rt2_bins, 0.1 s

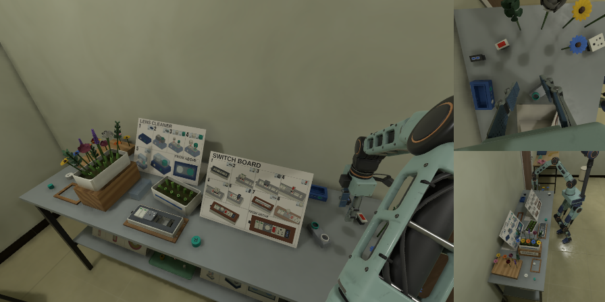R 431 -389 927, -2 -8 -100, -97 24 0, 56. Base. Camera 7 123 1536, 81 -11 -57, -14 -99 0

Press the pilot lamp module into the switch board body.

0 134 112 125 125 129 136 152 128 128 128
